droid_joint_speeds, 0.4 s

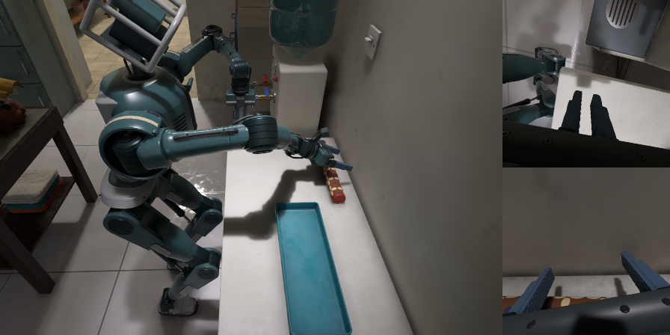R joints 100 3 -134 78 -155 52 115, 672 -10 70, 91 7 -40, 12 -99 12, 99. L joints 107 63 -104 137 96 -85 -18, 312 219 105, 1 0 -100, 100 -1 1, 15. Torso joints 318. Base. Camera 312 -829 752, 3 75 -66, 100 -4 0

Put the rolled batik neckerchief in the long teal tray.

[0.23, 0.23, 0.20, 0.04, 1.23, -0.60, -2.16, 0.19, 0.00, 0.00, 0.00, 0.00, 0.00, 0.00, 0.00, 0.87, -0.002, 0.000, 0.000, 0.000]
